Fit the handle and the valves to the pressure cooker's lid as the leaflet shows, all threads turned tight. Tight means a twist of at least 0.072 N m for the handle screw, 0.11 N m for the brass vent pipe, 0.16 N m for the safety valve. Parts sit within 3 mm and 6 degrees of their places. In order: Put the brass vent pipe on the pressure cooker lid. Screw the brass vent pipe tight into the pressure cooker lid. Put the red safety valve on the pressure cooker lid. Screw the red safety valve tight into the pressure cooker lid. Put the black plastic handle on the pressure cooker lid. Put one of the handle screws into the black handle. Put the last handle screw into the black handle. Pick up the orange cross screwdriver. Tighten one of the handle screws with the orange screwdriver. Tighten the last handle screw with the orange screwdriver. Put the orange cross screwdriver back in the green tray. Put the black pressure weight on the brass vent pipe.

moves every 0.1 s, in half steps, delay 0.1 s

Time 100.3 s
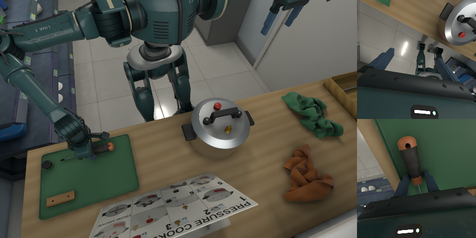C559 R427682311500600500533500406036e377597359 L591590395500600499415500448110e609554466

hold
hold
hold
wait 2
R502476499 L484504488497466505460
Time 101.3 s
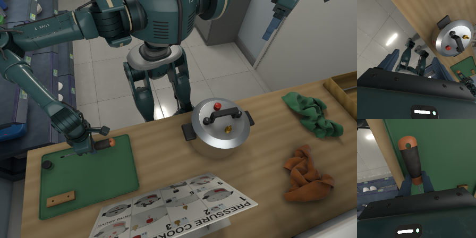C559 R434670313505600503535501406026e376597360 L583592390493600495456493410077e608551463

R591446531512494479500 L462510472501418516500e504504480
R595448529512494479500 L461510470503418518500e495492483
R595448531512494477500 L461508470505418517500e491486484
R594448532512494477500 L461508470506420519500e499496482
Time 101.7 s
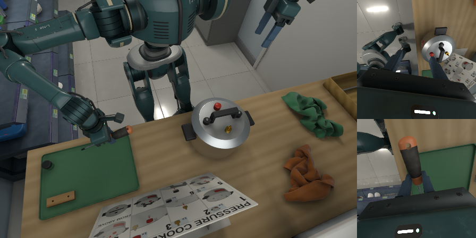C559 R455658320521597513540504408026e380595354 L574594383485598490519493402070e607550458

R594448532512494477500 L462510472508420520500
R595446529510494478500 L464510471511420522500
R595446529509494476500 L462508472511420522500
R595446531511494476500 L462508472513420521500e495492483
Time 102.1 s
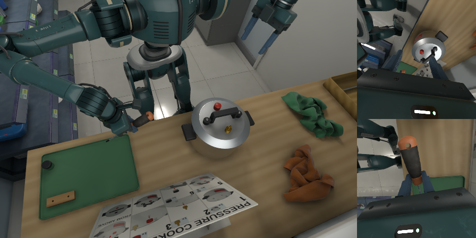C559 R476646327536591522545504411026e387591345 L566596376476596485572507430070e606548454

R594446532511494476500 L462508472515422522500
R593446530509494476500 L463510469516422526500
R593446530509494476500e545478463 L464510471518422526500
R592446528509494476500e548476464 L462508472521424527500e494494479
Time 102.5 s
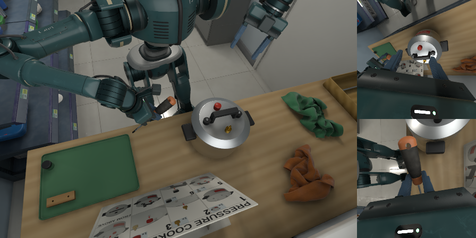C559 R497634334550581531550503413026e396587336 L558598370468593481594529485070e603545450

R587448525508496479500e548482466 L462508472521424527500
R574458521507498481500e542486474 L463508469521424529500
R553470517506498486500 L462506472524426530500e489494478
R528482508503498491500 L462508472526428532500e492498475
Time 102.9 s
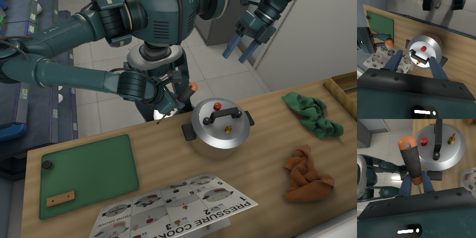C559 R513625339559572537552500415026e406583330 L549600364460589476577547543070e601543445

L461508470528428531500
L462508472530430530500
L462508472531430532500
L464508471531430534500e486496475
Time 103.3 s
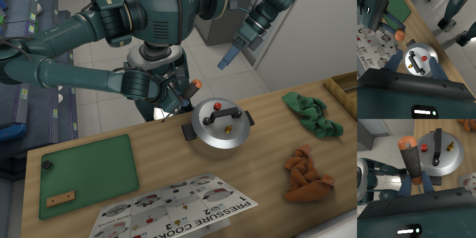C559 R514624340560570537553500415026e406583330 L540602357453584472530545584070e596539439

R500500500 L464508471532432536500
L464506471534434536500
L464506471536436535500
L464508471536440537500
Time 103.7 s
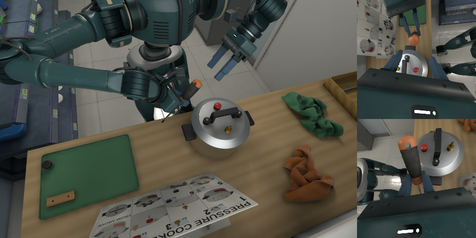C559 R514624340560571537553500415026e406583330 L532604351446578467473521594070e591537433

L467508475533446534500
L481504485521468521500
L494500495506490506500
hold
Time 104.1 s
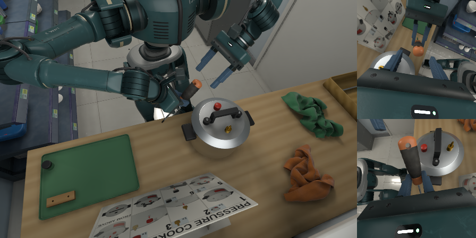C559 R514624340560571537553500415026e406583330 L528605347443574465448500585070e588536429

L501500502
L501500502500500500500
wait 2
L486514494500500500474
L472528490
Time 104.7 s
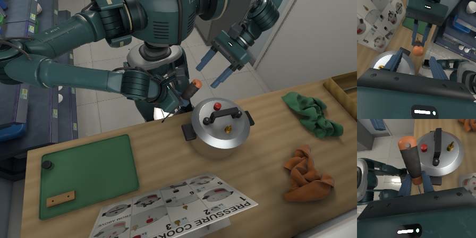C559 R514624340560571537553500415026e406583330 L528605347443574465448500585070e588536428

L464536486
L464538484
L468536485
L472532485499500498500
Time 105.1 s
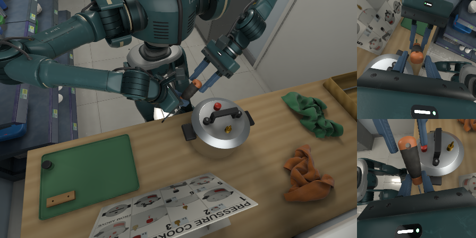C559 R514624340560571537553500415026e406583330 L520613344443574465448500585044e584538420

L477530486
L480526489500500500500
L489514493
hold
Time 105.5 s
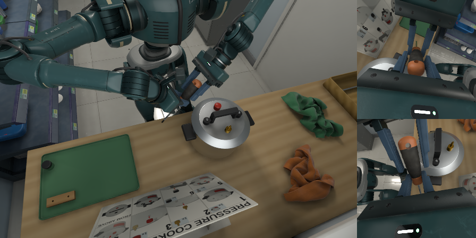C559 R514624340560571537553500415026e406583330 L515619341443575465448500585044e581540414

hold
L501500502500500500460
L500500500500500500460
L500500500500500500460
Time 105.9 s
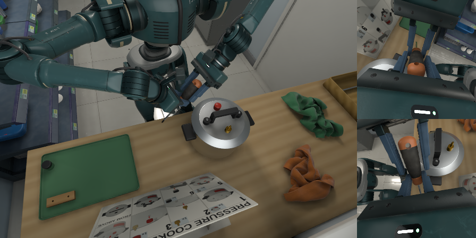C559 R514624340560571537553500415026e406583330 L515619341443574465448500585037e581540414

L498500501500500500467
hold
hold
R500500500500500500513
hold
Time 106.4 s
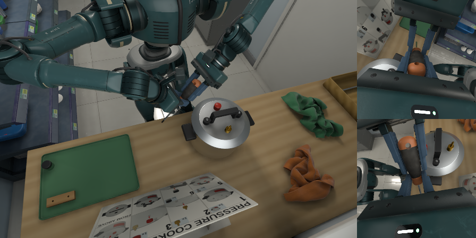C559 R514624340560571537553500415026e406583330 L515619341443574465448500585033e581540414

hold
hold
R494492495
R482478489
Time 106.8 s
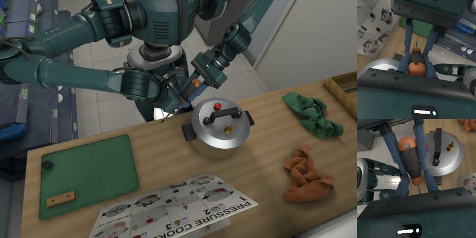C559 R514624340560571537553500415039e406583330 L515619341443575465448500585033e581540414

R469466480
R457458476
R445458471
R432464471
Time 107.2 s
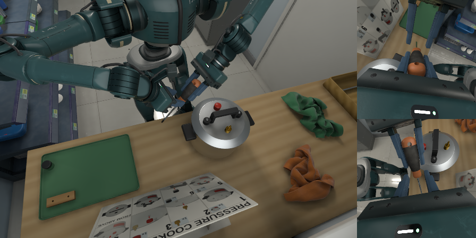C559 R506616335560570537553500415039e399584335 L515619341443575465448500585033e581540414

R425474473 L502486499
R425480473 L504462501
R434486476 L523444501504500492500
R449490484 L554434500511500482500
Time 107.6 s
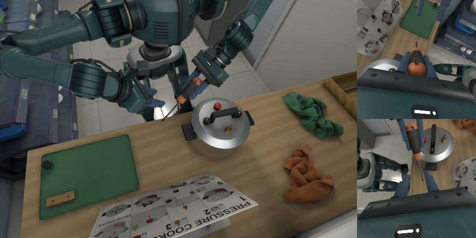C559 R490610328561570537553500415039e390588342 L516614341444575466448500585033e580536418

R468494491501500502500 L580436501516502472500e482470531
R488498495 L597446503520504464500e503490516
L609454502522502462500e520510502
L613456501522502462500e517514493
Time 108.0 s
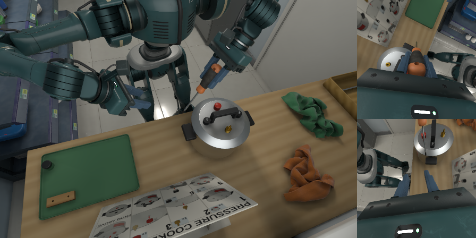C559 R484609327560571537553500415039e388588344 L534601342462590477449500586033e579533422

L611456501522502462500e505512484
L609456502522502462500e497512478
L599474503520502464500e500518473
L580508502516502472500e506522473
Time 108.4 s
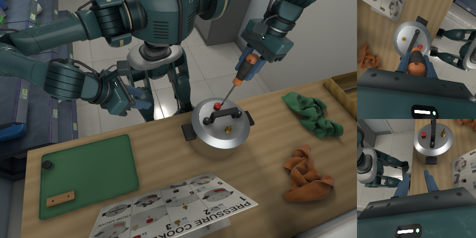C559 R484609327560571537553500415039e388588344 L559591342489599493450501587033e580536418

L552534501511502482500e517526480
L523544501e521524487
L506534500e515514495
L500516500
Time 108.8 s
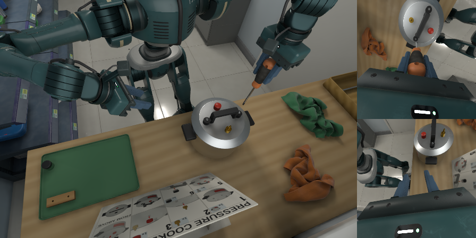C559 R484609327560571537553500415039e388588344 L568598342500600500451500587033e584541415

hold
L500500500
hold
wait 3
L501510497500514500500
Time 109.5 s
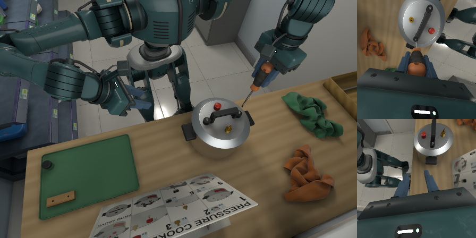C559 R484609327560571537553500415039e388588344 L568599342500600500451500587033e584541415

L501520496500528500500
L501522496500532500500
L501520496500532500500
L501518497500532500500
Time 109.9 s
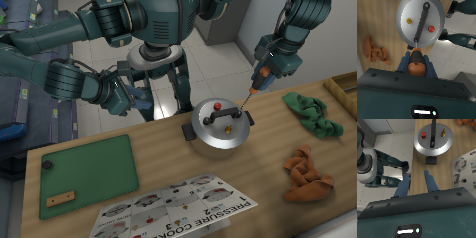C559 R484609327560571537553500415039e388588344 L568603341500600500469500595033e586544414

L499514498500530500500
L500510500500518500500
L500510500
L500510500
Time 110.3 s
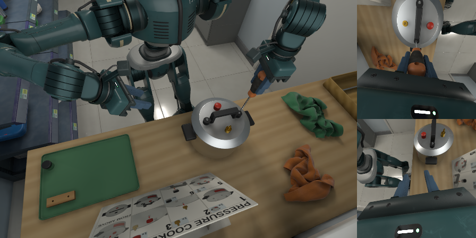C559 R484609327560571537553500415039e388588344 L568606341500600500487500599033e587546413

L500510500500508500500
L500508500500548500500
L500510500500590500500
L500510500501608502500
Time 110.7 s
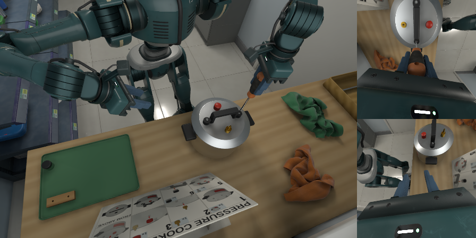C559 R484609327560571537553500415039e388588344 L568607341500600500512500599033e589548413

L501510502501614502500e518522497
L501510502501614502500
L501510502501614502500
L500510500501614502500
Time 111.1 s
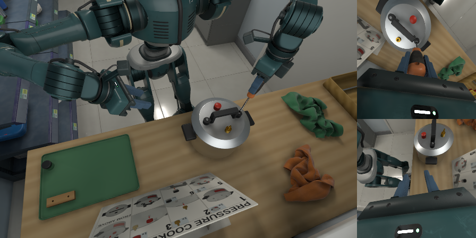C559 R484609327560571537553500415039e388588344 L568607341500600499583500556033e593553412

L500510500501614502500
L500510500501614502500e511522495
L501510502501614502500e511520496
L501510502501616502500e511522495
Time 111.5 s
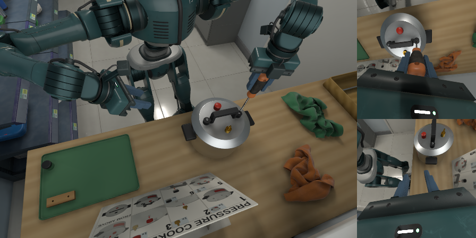C559 R484609327560571537553500415039e388588344 L568607341500600499596500474033e595557411

L502510499503616501500
L502510499503614501500
L500510500500614500500
L501510502500614500500
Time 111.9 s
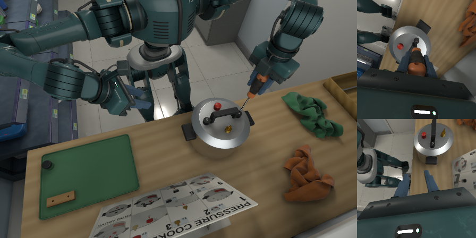C559 R484609327560571537553500415039e388588344 L568607341500600500542500409033e597562410

L502510499501614502500e507518496
L502510499503614501500e505516494
L502510499501614502500e504516492
L502510499500614500500
